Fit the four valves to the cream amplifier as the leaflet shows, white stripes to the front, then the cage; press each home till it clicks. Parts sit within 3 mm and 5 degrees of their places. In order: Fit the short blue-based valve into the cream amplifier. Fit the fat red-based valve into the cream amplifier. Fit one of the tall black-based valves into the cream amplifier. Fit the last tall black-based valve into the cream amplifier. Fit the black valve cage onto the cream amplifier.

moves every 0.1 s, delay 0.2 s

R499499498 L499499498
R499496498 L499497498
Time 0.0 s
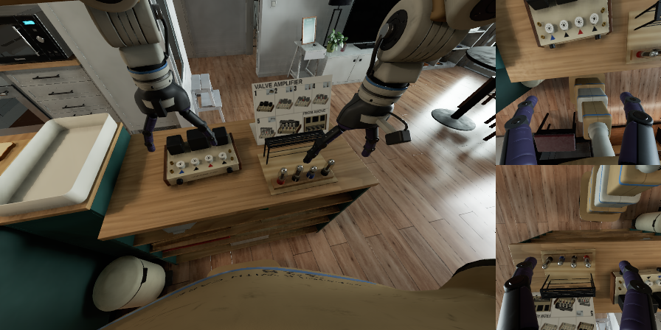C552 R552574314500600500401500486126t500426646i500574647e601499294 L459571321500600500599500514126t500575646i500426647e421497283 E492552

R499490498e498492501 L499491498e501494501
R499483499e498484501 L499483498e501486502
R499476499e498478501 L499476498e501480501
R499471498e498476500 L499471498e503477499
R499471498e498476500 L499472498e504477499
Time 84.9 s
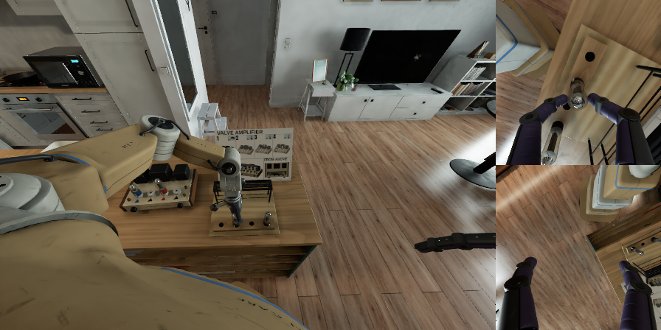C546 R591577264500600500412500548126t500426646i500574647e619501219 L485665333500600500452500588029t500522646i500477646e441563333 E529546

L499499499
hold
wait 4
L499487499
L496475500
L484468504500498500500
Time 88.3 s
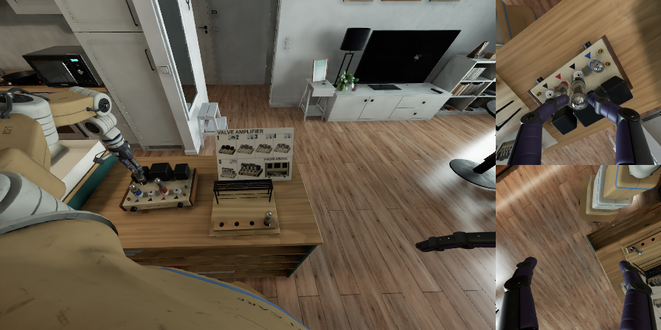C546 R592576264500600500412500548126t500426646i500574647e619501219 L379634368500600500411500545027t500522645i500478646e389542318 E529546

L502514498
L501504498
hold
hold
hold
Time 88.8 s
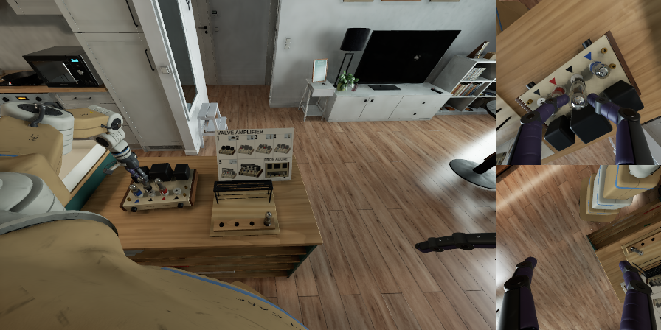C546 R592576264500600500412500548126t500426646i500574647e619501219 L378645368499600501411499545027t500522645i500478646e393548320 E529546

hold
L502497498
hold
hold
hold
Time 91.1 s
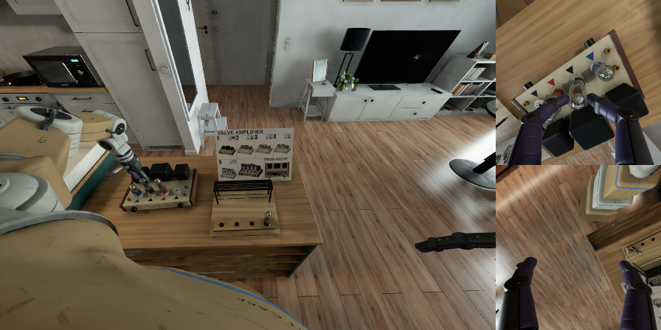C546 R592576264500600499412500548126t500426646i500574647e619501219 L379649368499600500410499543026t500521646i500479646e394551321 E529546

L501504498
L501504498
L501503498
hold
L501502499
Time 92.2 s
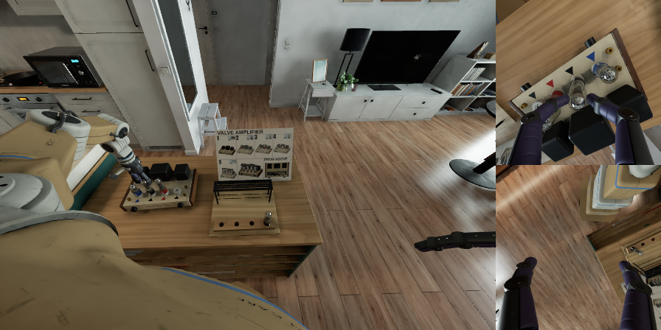C546 R592576265500600500412500548126t500426646i500574647e619501220 L379651368499600500409499542025t500521645i500479646e396553323 E529546

L501497498501500500500
hold
hold
hold
L501498499t500488496i500518494
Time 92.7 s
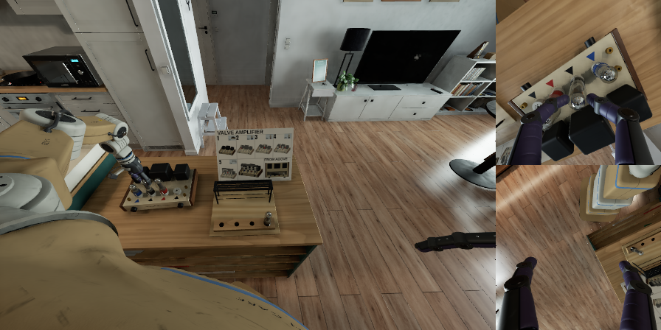C546 R592576264500600499412500548126t500426646i500574647e619501219 L379651368499600501409499542025t500521645i500479646e395552321 E529546

L501499499t500496499i500506499
Lt500501500i500499500
L501500499t500503500i500497500
L501498499t500505500i500495500
L501493498t500518500i500483500
L501479497t500516500i500485500
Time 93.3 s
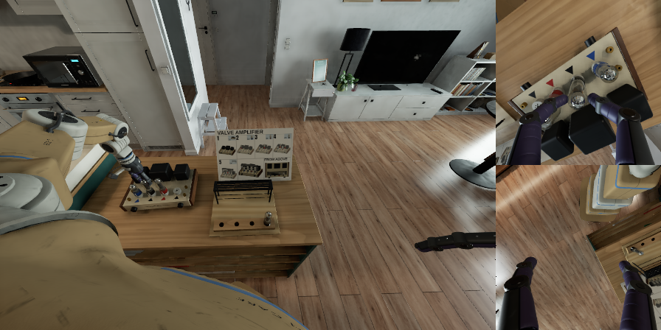C546 R592576265500600500412500548126t500426646i500574647e619501219 L379652368499600501409499542031t500523646i500476646e395553322 E529546

L505466496500499500500t500510500i500490500
L523465492499495499500
L544473487498491499500
L558485485498488499500
L562496484498487499500
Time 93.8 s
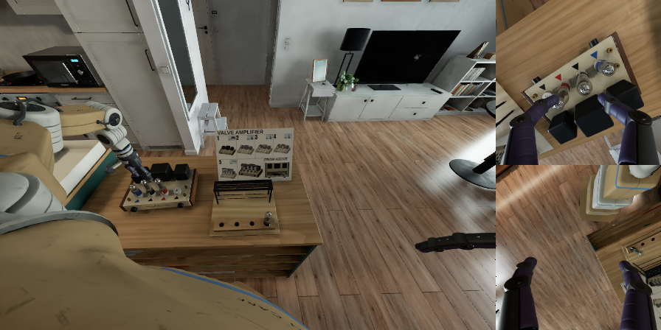C546 R592576264500600499412500548126t500426646i500574647e620501219 L388639366500600500407500536061t500539646i500462646e388545317 E529546

L565501483498486499500
L566502482498486498500
L567502482497486498500e520502516
L565502482497486498500
L566501483498486499500
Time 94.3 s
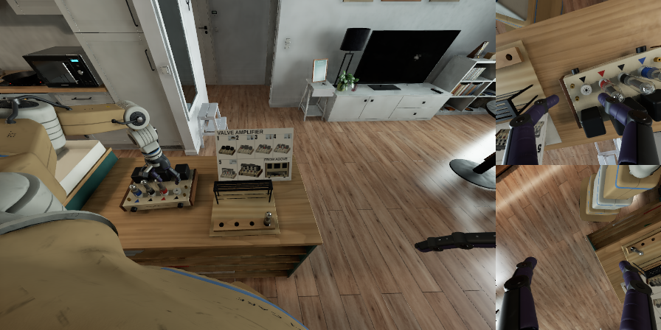C546 R592576264500600499412500548126t500426646i500574647e619501219 L417639359501600498401501516061t500539646i500462646e390545319 E529546

L564502483498486499500
L566502483498486499500
L566502483497486499500
L565501483497486499500
L565501483498486499500e550505516
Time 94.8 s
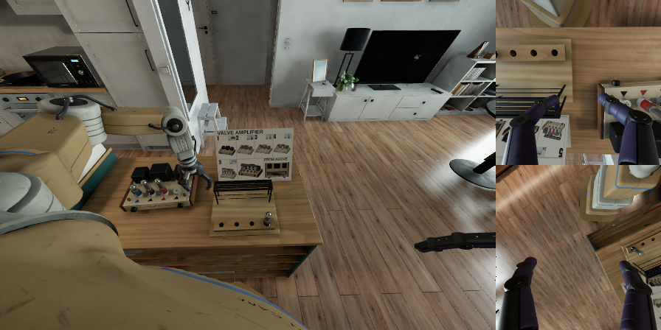C546 R592577264500600499412500548126t500426646i500574647e619501219 L450641351502600495400502491061t500539646i500462646e405548328 E529546

L564501483498486499500e554500514
L563501484498487499500e554502509
L564501484498486499500e556507504
L563502484498486500500e556509498
L564502484498486500500e561507494
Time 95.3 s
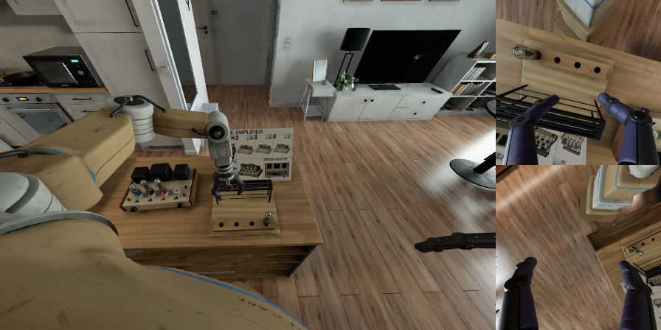C546 R591577264500600500412500548126t500426646i500574647e619501219 L483642343505600492406502467061t500539646i500462646e430551336 E529546

L562503484498487499500
L556508485498488499500
L546515487499490500500
L529520492500494500500
L512520496500498499500
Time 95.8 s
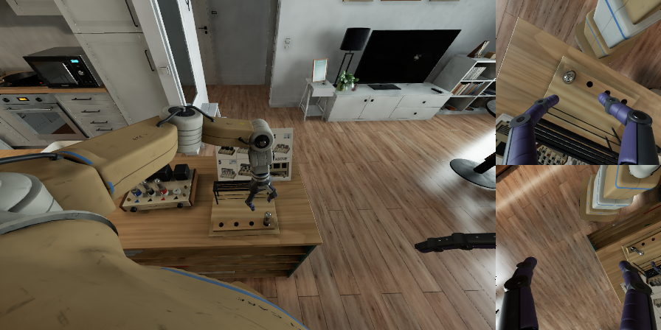C546 R591577264500600500412500548126t500426646i500574647e618501219 L514645335507599489416500446061t500539646i500462646e459555332 E529546

L501513499
L498505500
hold
hold
hold
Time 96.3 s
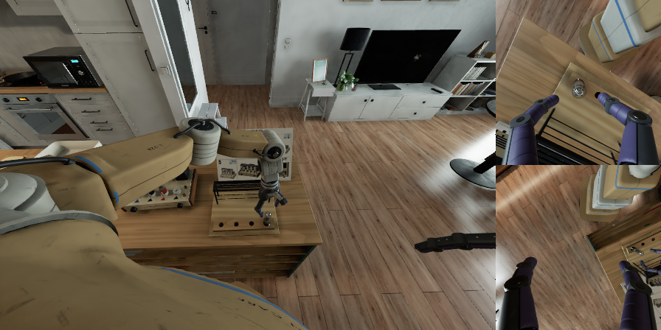C546 R591577264500600500412500548126t500426646i500574647e618501219 L520653334508599488418499443061t500539646i500462646e469560326 E529546

hold
L497498499
L496499499
hold
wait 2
L498499499500508500500t500492500i500508500
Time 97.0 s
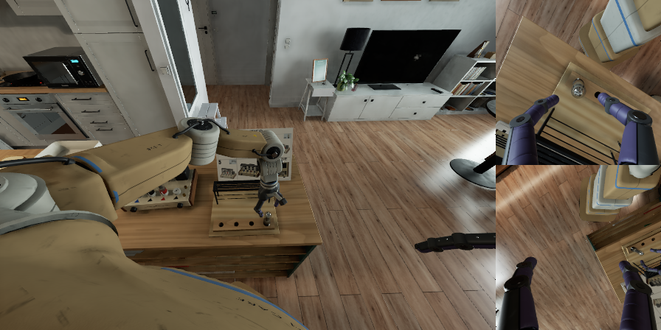C546 R591577264500600500412500548126t500426646i500574647e618501219 L520653334508599489418500443061t500539646i500462646e468560327 E529546

L498501499500516500500t500488500i500512500
L498506499500521500500t500488500i500512500
L498511499500521500500t500488500i500512500
L499518499501514500500t500489500i500512500
L499522499t500497499i500505499
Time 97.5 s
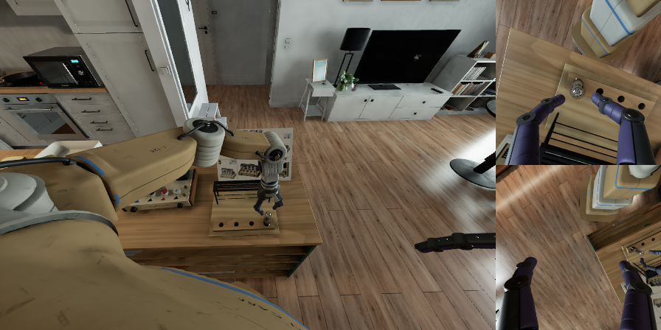C546 R591577264500600500412500548126t500426646i500574647e618501219 L519655334505599487407499463038t500527646i500473647e471560325 E529546

L498520498t500496500i500504500
L498514499t500497499i500504499
L497508498t500493499i500510498
Lt500493498
hold
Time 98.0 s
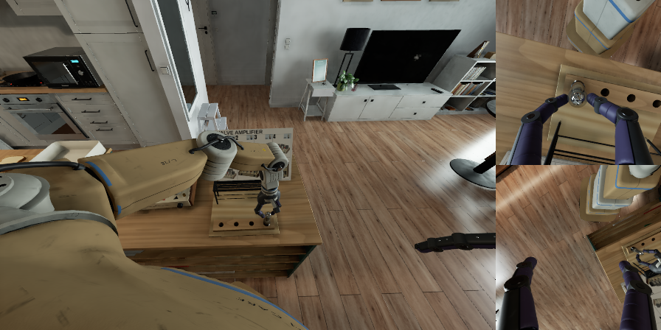C546 R591577264500600500412500548126t500426646i500574647e618501219 L520664334503599487404499471027t500521646i500478647e477565319 E529546

L498500498
hold
hold
hold
L497487498
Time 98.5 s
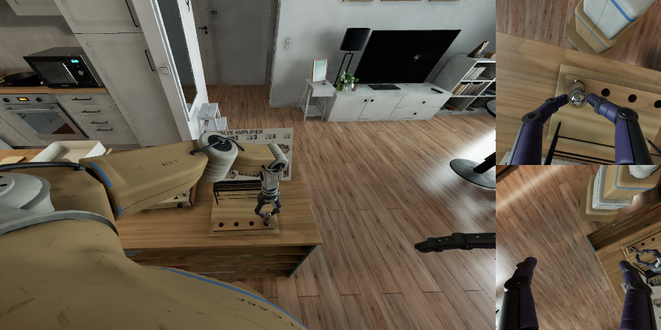C546 R591577264500600500412500548126t500426646i500574647e618501219 L520664335504599487404500471026t500521646i500478647e478566319 E529546

L497472498
L497457499
L496448499e485468519
L489445502499501500500e482461519
L480447505499502500500e478457519
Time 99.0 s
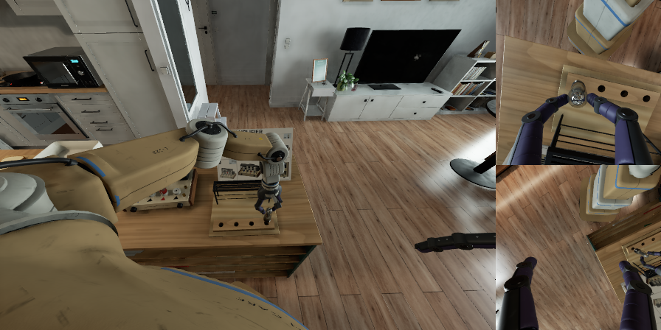C546 R591577264500600500412500548126t500426646i500574647e618501219 L519652334504599488404500471026t500521646i500478647e473560324 E529546

L466460509499504500500e469464518
L454472513499506500500e461470516
L446486516499507501500e460480513
L445494517499507501500
L445498517499508501500t500494498i500509497
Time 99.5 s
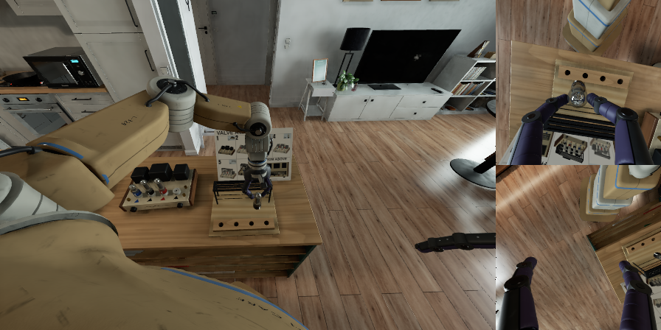C546 R591576264500600500412500548126t500426646i500574647e618501219 L502632340503599488402500478026t500521646i500478647e453540336 E529546

L445499517500508500500t500495499i500507498
L446498517500508500500
L446498517500507500500
L446499516500507501500e469493497
L446499517500507501500e471495496
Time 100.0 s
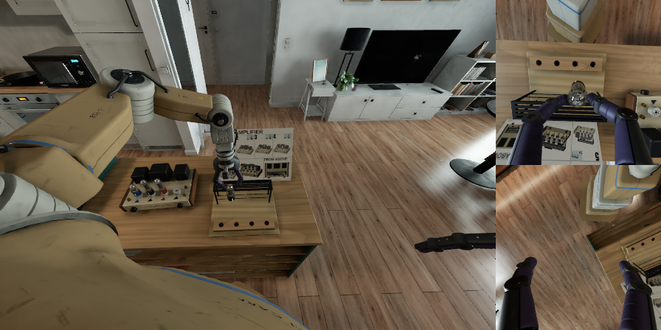C546 R591577264500600500412500548126t500426646i500574647e619501219 L478632348502599487400501491027t500521647i500478647e435538337 E529546

L447498517500508501500e473499495
L447498516500508500500e474501493
L446498517500508500500i500508497e476500494
L447498517500507501500t500494498i500509497e483498495
L447499516500507501500t500493498i500510497e487497496
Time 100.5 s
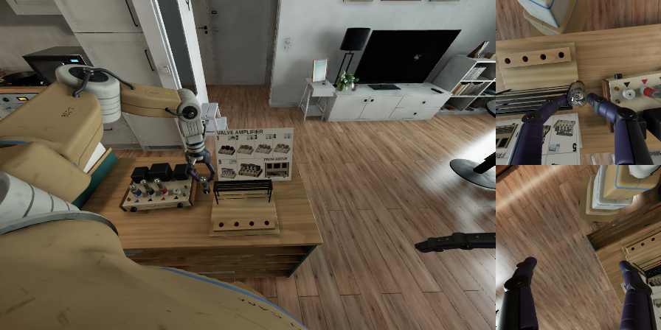C546 R591576264500600499412500548126t500426646i500574647e619501219 L450632358500599486400501504027t500521647i500478647e418536334 E529546

L448498516501507501500i500511497e489499496
L448498517501508501500
L449502516500508501500i500510497
L454512514500507501500
L462523512501506501500e512528504
